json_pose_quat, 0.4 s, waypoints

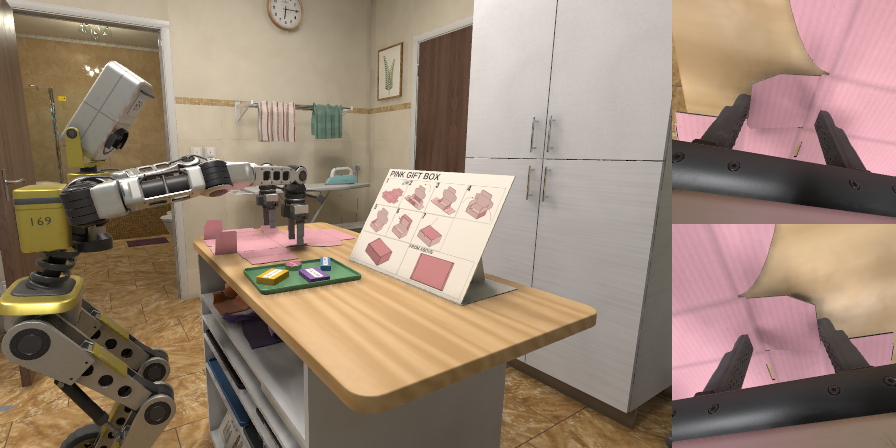R 612 -109 36, 0 4 -100, -1 -100 -4, 71. L 613 189 36, 0 -4 -100, 0 -100 4, 71. Base. Camera 167 -1319 319, 43 88 -18, 90 -44 0
{"right": {"position": [0.612, -0.109, 0.036], "rotation": [0.021, -1.000, 0.004, -0.001], "gripper": 0.071}, "left": {"position": [0.613, 0.189, 0.036], "rotation": [0.021, 1.000, 0.000, 0.001], "gripper": 0.071}, "base": [0.000, 0.000, 0.000]}

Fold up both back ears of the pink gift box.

{"right": {"position": [0.611, -0.085, 0.070], "rotation": [0.026, -1.000, 0.002, -0.001], "gripper": 0.070}, "left": {"position": [0.612, 0.165, 0.069], "rotation": [0.026, 1.000, -0.003, 0.001], "gripper": 0.070}}
